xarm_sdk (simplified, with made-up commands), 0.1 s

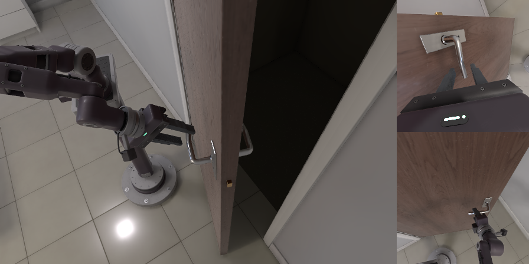R 414 252 1033, -6 70 -71, 0 -71 -70, 45. Camera 824 228 1635, -56 9 -82, 25 97 -7
arm.set_servo_cartesian([414.0, 252.3, 1033.2, -135.5, 2.7, 2.3])
arm.set_gripper_position(344)

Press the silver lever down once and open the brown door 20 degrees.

arm.set_servo_cartesian([416.2, 223.6, 1070.2, -135.4, 2.9, 2.4])
